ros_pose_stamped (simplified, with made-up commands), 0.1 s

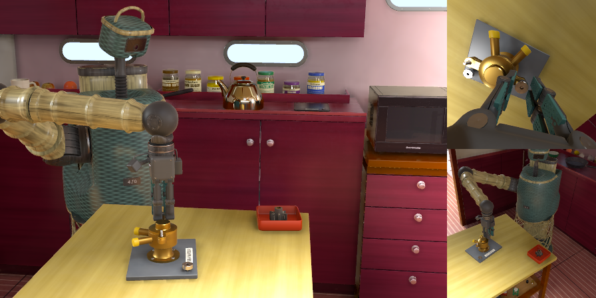R 784 -26 112, -1 1 -100, -99 13 1, 31. Base. Camera 2113 -327 610, -92 32 -24, 33 94 0
pose: {position: {x: 0.7841, y: -0.0259, z: 0.1118}, orientation: {x: 0.660, y: -0.751, z: -0.005, w: 0.001}}
gripper: {position: 0.0308}
base: {forward: 0.0000, left: 0.0000, turn_left: 0.000}

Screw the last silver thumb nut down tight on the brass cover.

pose: {position: {x: 0.7837, y: -0.0254, z: 0.1156}, orientation: {x: 0.659, y: -0.752, z: -0.005, w: 0.001}}
gripper: {position: 0.0359}
